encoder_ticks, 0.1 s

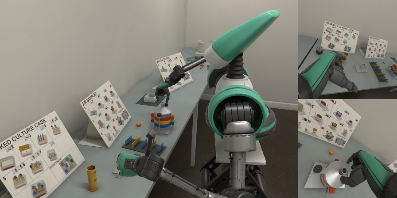R joints 33 116 -51 126 60 -42 66, 374 -470 189, 0 -2 -100, 91 -42 0, 30, tips 15 16 124, 15 78 125, 6 44 74, -10 40 66, -22 39 59. L joints -6 26 36 122 86 -86 21, 377 284 242, 0 -82 -57, -100 1 -1, 68, tips 15 9 124, 15 -103 125, 6 -44 74, -10 -40 66, -21 -39 60. Torso joints 350. Base. Camera 154 1136 828, 17 -92 -36, -98 -18 -1
2423,3366,1470,3484,2736,1574,2797,30,15,16,124,15,78,125,6,44,74,-10,40,66,-22,39,59,1975,2349,2453,3434,3024,1069,2284,68,15,9,124,15,-103,125,6,-44,74,-10,-40,66,-21,-39,60,350,0,0,2048

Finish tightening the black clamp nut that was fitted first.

2413,3379,1466,3477,2797,1658,2665,30,15,16,124,15,78,125,6,44,74,-10,41,66,-21,39,59,1975,2349,2452,3435,3024,1070,2285,68,15,10,124,15,-103,125,6,-44,73,-10,-40,66,-22,-39,60,350,0,0,2048
